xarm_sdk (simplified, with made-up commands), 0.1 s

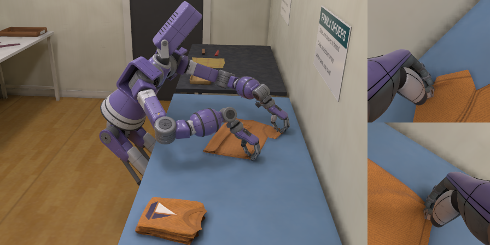R 625 -197 813, 3 0 -100, 100 -1 3, 0, tips 17 46 119, 20 58 123, 5 59 123, -13 63 122. L 711 108 813, 3 0 -100, -100 1 -3, 0, tips 16 -44 119, 20 -57 122, 4 -60 123, -12 -62 122. Base. Camera 913 -1797 1720, -33 85 -42, 93 36 0
right.set_servo_cartesian([625.4, -197.4, 813.1, 178.0, 0.0, 89.7])
right.set_gripper_position(0)
right.move_thumb(16.6, 45.7, 118.6)
right.move_index(20.3, 58.3, 122.8)
right.move_middle(4.6, 59.5, 122.6)
right.move_ring(-12.9, 62.7, 121.9)
left.set_servo_cartesian([711.0, 108.3, 813.1, -178.1, -0.2, -90.3])
left.set_gripper_position(1)
left.move_thumb(16.4, -43.7, 119.4)
left.move_index(20.4, -57.4, 122.5)
left.move_middle(4.0, -60.2, 122.6)
left.move_ring(-12.2, -61.8, 122.0)
base.move(0.0, 0.0, 0.0)

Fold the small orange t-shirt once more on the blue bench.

right.set_servo_cartesian([624.2, -197.5, 811.1, 178.0, 0.0, 89.7])
right.move_thumb(17.7, 58.8, 113.0)
right.move_index(20.3, 47.7, 119.8)
right.move_middle(4.3, 56.0, 121.4)
right.move_ring(-12.9, 59.9, 121.9)
left.set_servo_cartesian([708.8, 109.1, 811.3, -178.1, -0.2, -90.3])
left.set_gripper_position(0)
left.move_thumb(18.9, -61.3, 110.4)
left.move_index(20.0, -45.3, 118.1)
left.move_middle(4.0, -55.1, 121.2)
left.move_ring(-12.2, -59.2, 122.0)
base.move(-0.1, -0.2, 0.0)
